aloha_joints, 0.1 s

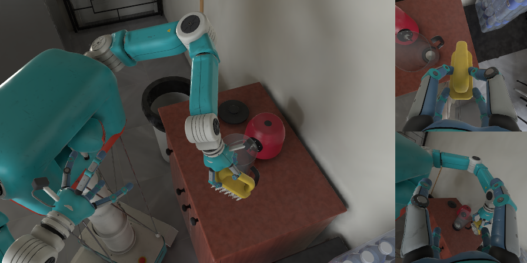R joints 36 26 8 138 104 -75 99, 292 -102 506, -1 100 -7, 97 0 -25, 126, tips 0 -73 123, 72 0 123, 0 72 123, -72 0 123. L joints 109 41 -96 93 -88 74 58, 529 114 330, 34 11 -93, 91 -29 30, 51, tips 0 24 123, 25 0 125, 0 -40 124, -40 0 123. Torso joints 623. Camera 637 -320 1113, -26 54 -80, 90 43 0
[1.904, 0.710, -1.683, 1.616, -1.533, 1.288, 1.008, 0.40, 0.000, 0.024, 0.123, 0.025, 0.000, 0.125, 0.000, -0.040, 0.124, -0.040, 0.000, 0.123, 0.635, 0.463, 0.134, 2.403, 1.815, -1.312, 1.721, 1.00, 0.000, -0.073, 0.123, 0.072, 0.000, 0.123, 0.000, 0.072, 0.123, -0.072, 0.000, 0.123, 0.623]

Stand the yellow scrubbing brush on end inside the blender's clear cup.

[1.904, 0.801, -1.615, 1.514, -1.344, 1.386, 0.825, 0.29, 0.000, 0.018, 0.121, 0.014, 0.000, 0.122, 0.000, -0.022, 0.120, -0.023, 0.000, 0.120, 0.635, 0.463, 0.134, 2.404, 1.815, -1.312, 1.721, 1.00, 0.000, -0.073, 0.123, 0.072, 0.000, 0.123, 0.000, 0.072, 0.123, -0.072, 0.000, 0.123, 0.623]
